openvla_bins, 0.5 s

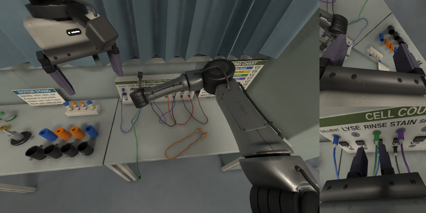R -124 -95 651, -18 -32 93, 98 -14 15, 25. L -144 -66 235, 0 67 74, -76 48 -44, 94. Base. Camera 606, 0 -67 -74

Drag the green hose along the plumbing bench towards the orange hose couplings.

129 154 110 136 75 80 69 128 128 128 128 128 128 255 128 128 128
